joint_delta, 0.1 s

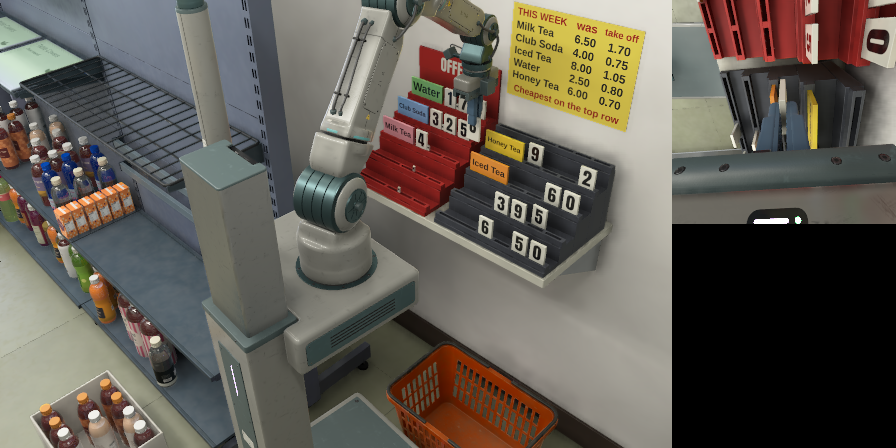R joints -16 31 -3 92 2 57 -82, 587 124 230, 0 -1 -100, 100 8 0, 5. Torso joints 576. Base. Camera -551 -884 1016, 46 67 -58, 79 -61 -7

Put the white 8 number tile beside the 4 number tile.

R451511510505496484559495 B500500500
